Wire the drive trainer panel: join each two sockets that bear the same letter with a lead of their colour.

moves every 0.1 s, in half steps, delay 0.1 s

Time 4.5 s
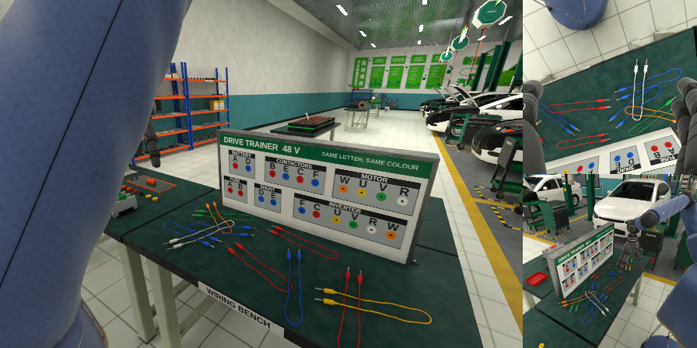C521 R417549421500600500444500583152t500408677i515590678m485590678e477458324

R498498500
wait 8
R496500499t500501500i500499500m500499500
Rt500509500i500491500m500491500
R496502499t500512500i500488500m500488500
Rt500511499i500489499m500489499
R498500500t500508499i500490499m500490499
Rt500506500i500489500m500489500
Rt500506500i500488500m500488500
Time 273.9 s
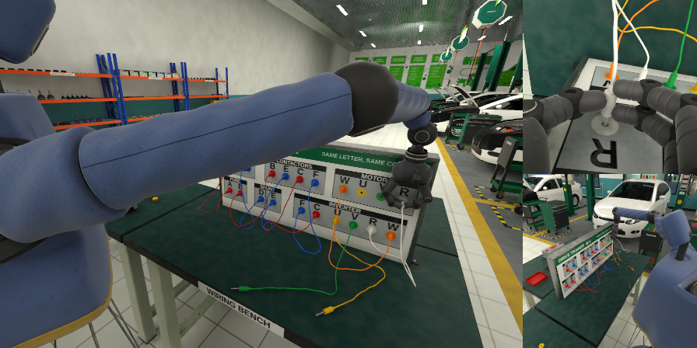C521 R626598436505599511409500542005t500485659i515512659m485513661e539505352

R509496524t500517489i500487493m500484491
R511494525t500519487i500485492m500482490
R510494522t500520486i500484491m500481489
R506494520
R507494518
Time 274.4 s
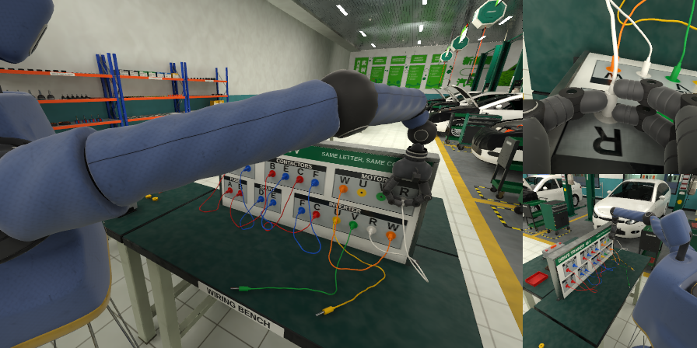C521 R628598439505599510409500542005t500486659i515513660m485513661e537508363

hold
hold
hold
hold
R502496509
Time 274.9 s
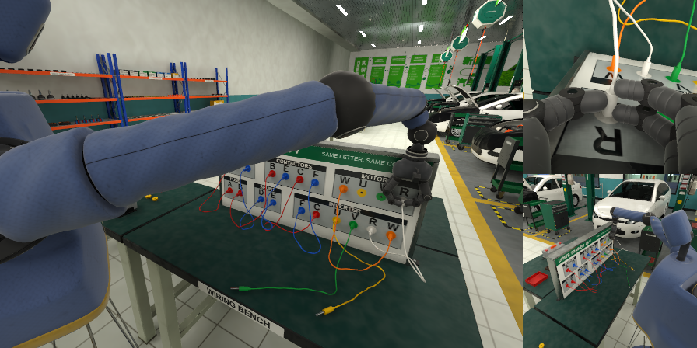C521 R628598439505599510409500542005t500486659i515513660m485514661e536509364

R498496502t500514490i500488493m500486492
R496496499t500501497i500499498m500498496
R496494499t500491501i500508500m500508499
R492490498t500489502i500510501m500510500
R485484491t500490501i500509501m500510500
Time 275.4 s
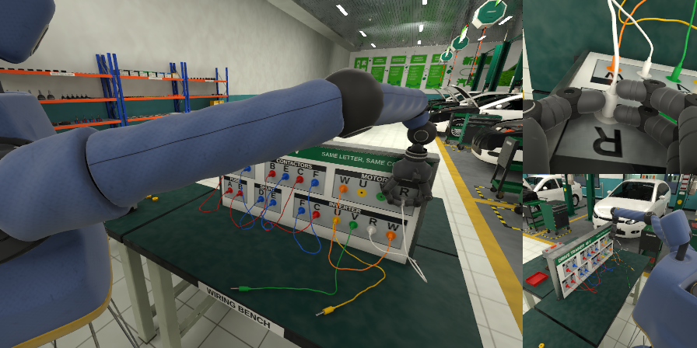C521 R628598439505599511409500541017t500479659i515519660m485518659e538507360

R478478477t500496499i500504500m500508500
R470472464t500500499i500501500m500502500e504472450
R459468449500496500500m500499500e502458429
R444466442500488500500e501460411
R426468432502478502500e501468390
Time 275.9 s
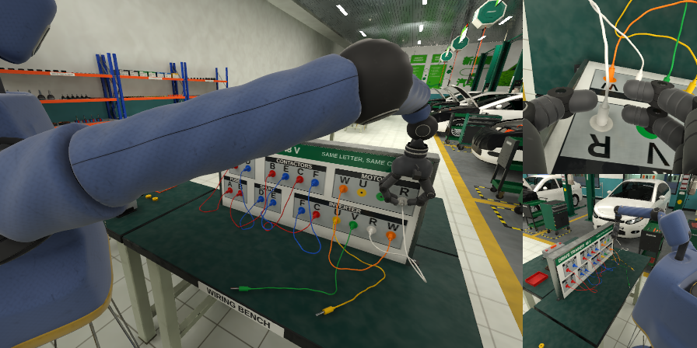C521 R622592430506599511408501539025t500476659i515523660m485524660e538499345

R412472430502466502500e497472381
R399484433502454502500
R391496442502446502500
R389508454502444502500
R385518461502442502500e490500425
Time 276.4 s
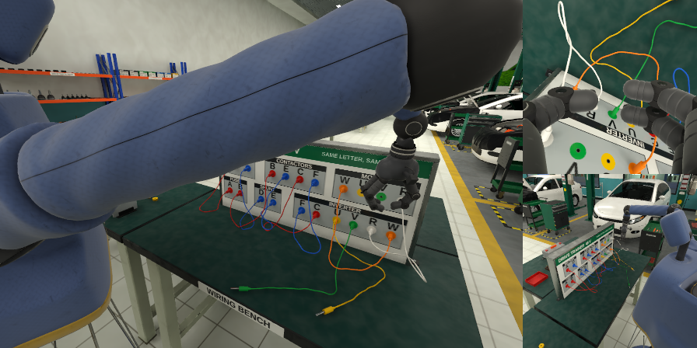C521 R597588412502599513400502502025t500476659i515523660m485523660e537490311

R384528469500442502500e492502439
R383534475499442504500e496510450
R386540480501442504500e498516461
R387546484501442504500e503528466
R388548488501442504500e507534475
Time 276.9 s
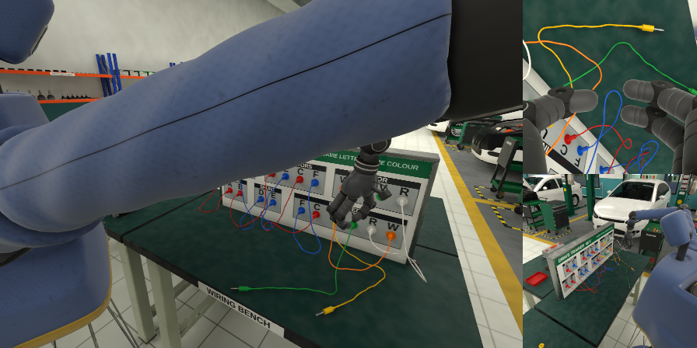C521 R566598404494599513413501451025t500476659i515523660m485523660e534491293

R389550492501442504500e507526487
R389552494502442502500e507520497
R391554495502444502500e509520508
R391556497501444504500e511520518
R393560497499442504500e513518527
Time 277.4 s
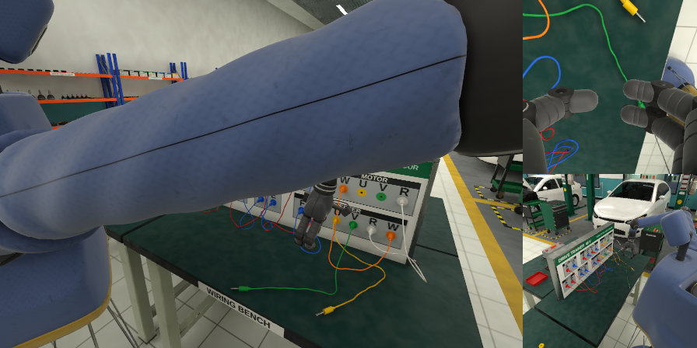C521 R536612402487599508450501413025t500476659i515523660m485523660e535496290

R394562498500442502500e515522536
R396564500501444504500e516522542
R398564500501450504500e515524548
R398568500500458502500e518530554
R402572499500472502500e518538554
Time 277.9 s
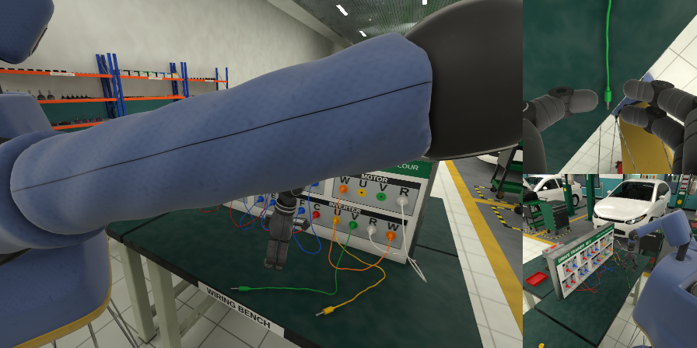C521 R508631401483599500500500400025t500476659i515523660m485523660e539500301

R413574499502482502500
R433570499
R453560499500498500500
R476542499
R488526500
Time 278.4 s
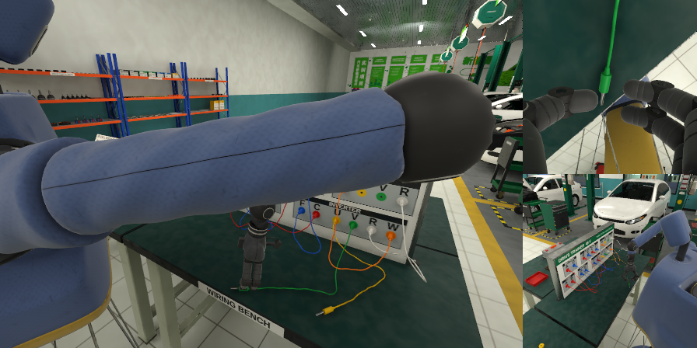C521 R490649401482598498512500401025t500476659i515523660m485523660e543511315

R494510501
hold
R498498500
hold
hold
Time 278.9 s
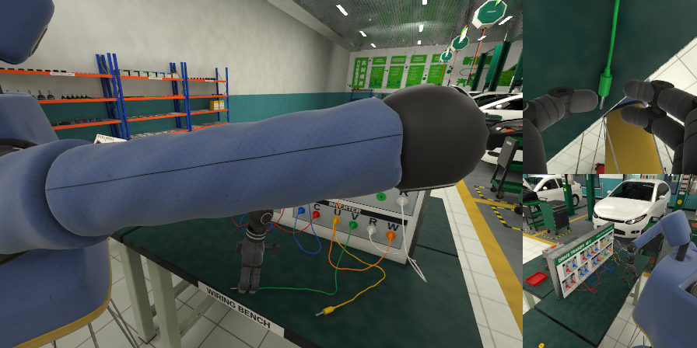C521 R490652401482598498511500401025t500476659i515523660m485523660e544514317

hold
R499504504500498500500
R502514509500496500500e502506509
R502522509500496500500
R501524506500496500500
R498522502
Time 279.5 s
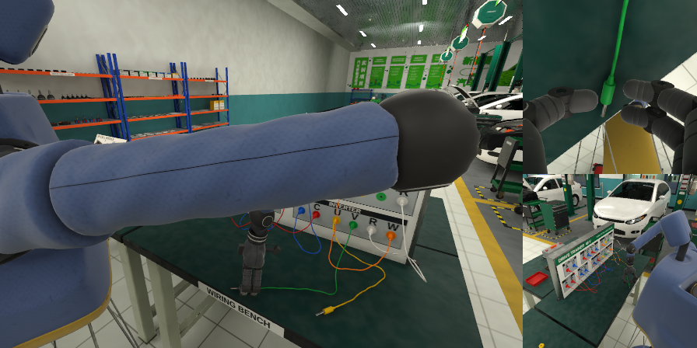C521 R491656402482598497514500401025t500476659i515523660m485523660e544516319

R498520500t500504500i500496500m500496501
R498516500t500505500i500495500
R498514502i500495500m500495500
R498510502t500503500i500495500m500495500
R498506502t500503500i500496501m500495500
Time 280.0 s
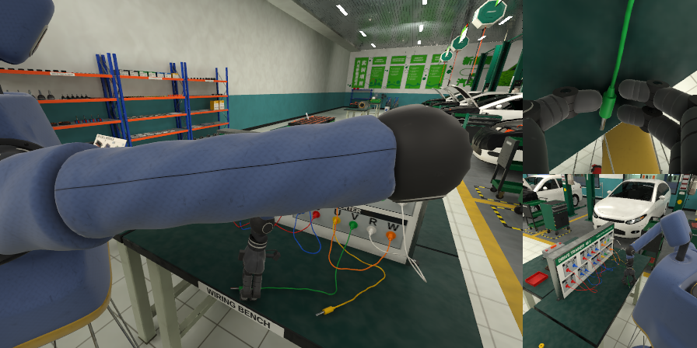C521 R491661402482598497514500401015t500480659i515518659m485519660e545520320

R498506502t500503500i500497502m500495500
Rt500504500i500497502m500495500
Rt500499500m500499500
Rt500503498i500499501m500496498
Rt500511493i500493497m500490494
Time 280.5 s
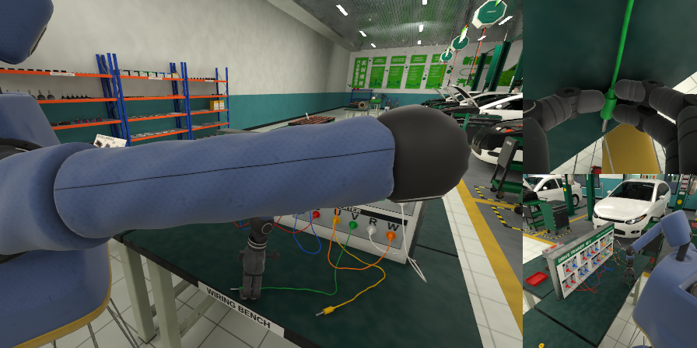C521 R491661402483598497514500401009t500483659i515514658m485514661e545520321

Rt500518489i500488494m500485491
Rt500518488i500487494m500484491
hold
Rt500518489i500487495
R498494500
R500484500
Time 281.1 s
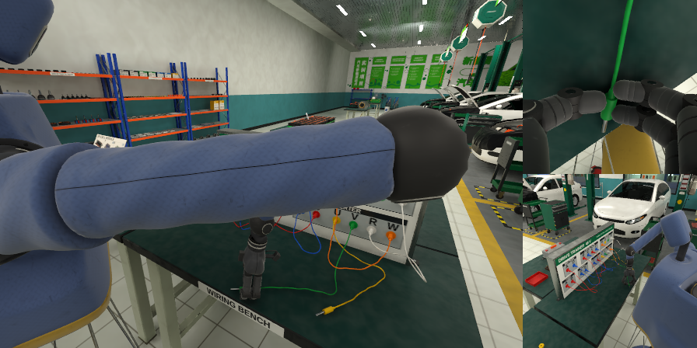C521 R491662402482598497514500401005t500485658i515512657m485513660e545520321

R502472500i500486494m500483491
R504460501t500515491i500489495m500485493e495472485
R511450498500504500500t500513492i500490496m500487494e492464476
R521440496500508500500t500514492
R544432496500520500500m500487493
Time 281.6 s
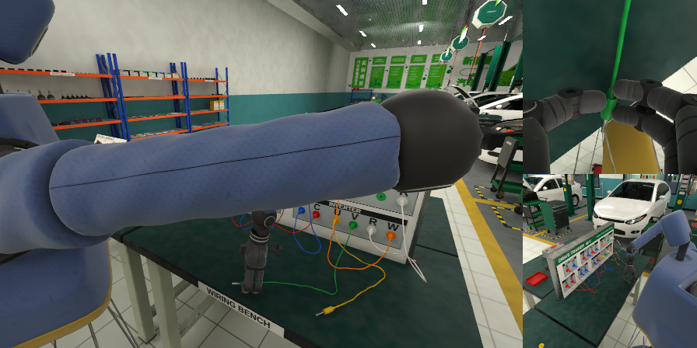C521 R493654402482598498513500401005t500485658i515512659m485513660e544514317

R570428497500536498500
R591432502502552498500t500516490i500488494m500485492
R603442506502562498500t500518489i500487493m500484491e484484426
R608452513503568496500t500519487i500485492m500482490
R608458519501568496500t500520487
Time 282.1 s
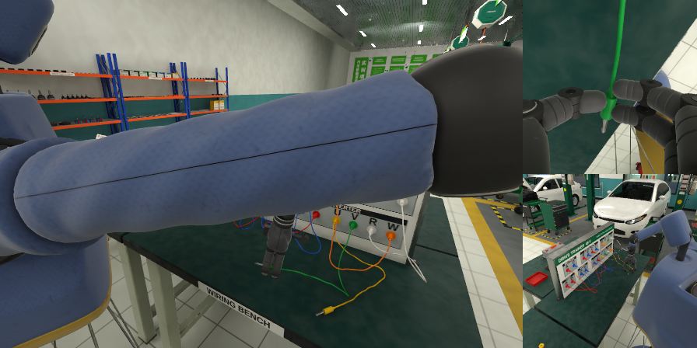C521 R517635403484598508469502405005t500485659i515512659m485513661e540507295

R610460520501568496500
R610460522501568494500e497500485
R610460524499570494500e498490498
R609460528499570494500e501492515
R606458531499568494500e503494525
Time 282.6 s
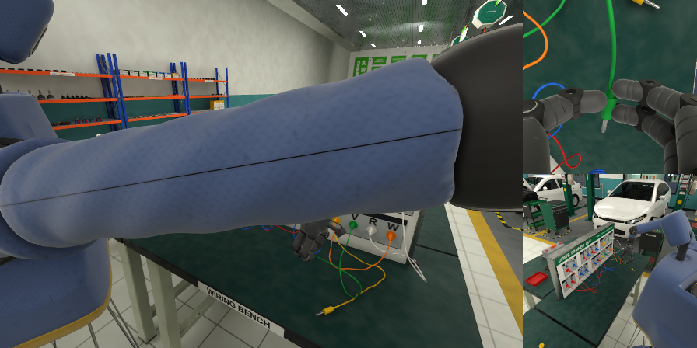C521 R545626408494599515421504438004t500485659i515512659m485513661e539506292

R606456533499568494500e505492536
R605454535497568493500e506490550
R604452539497570493500e508488565
R602448542497566493500e506484575
R599444546495562493500
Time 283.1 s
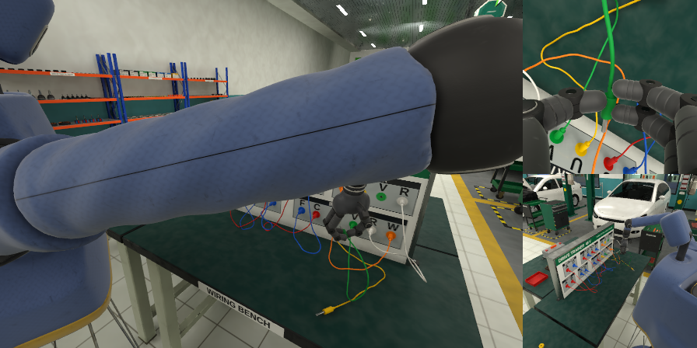C521 R578613418508599513400507505004t500485659i515512659m485513661e540501307

R592446549497550495500
R585448553497534495500
R572454551499518496500
R550464547e495492576
R534476535
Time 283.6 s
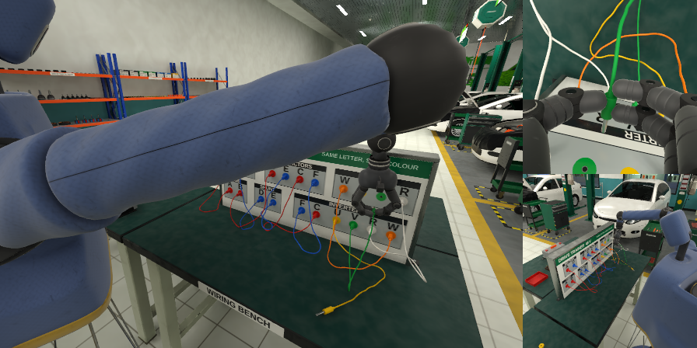C521 R600601429512599508408509538004t500485659i515512659m485513661e540499326

R519486528
R507494516t500516490i500488494m500484492
Rt500514491i500490495m500486493
hold
Rt500515491i500489495
